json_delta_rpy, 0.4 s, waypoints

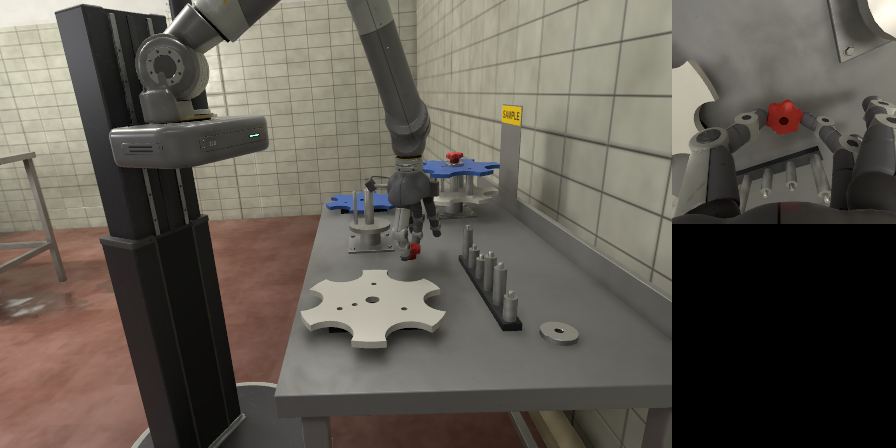R 472 227 56, 0 1 -100, 1 100 1, 43, tips 0 -34 176, 30 107 170, 0 32 178, -30 107 171. Base. Camera 775 -623 401, -48 82 -30, 87 48 -7

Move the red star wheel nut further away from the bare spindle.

{"arm": {"position": {"x": 32.6, "y": -14.5, "z": -12.7}, "rotation": {"roll": 0.0, "pitch": 0.0, "yaw": 11.7}, "grip": 0.19, "thumb": {"thumb_x": 0.0, "thumb_y": 11.1, "thumb_z": -2.4}, "index": {"index_x": 0.0, "index_y": -10.4, "index_z": 5.6}, "middle": {"middle_x": 0.0, "middle_y": -17.4, "middle_z": -4.5}, "ring": {"ring_x": 0.0, "ring_y": -8.9, "ring_z": 3.9}}}
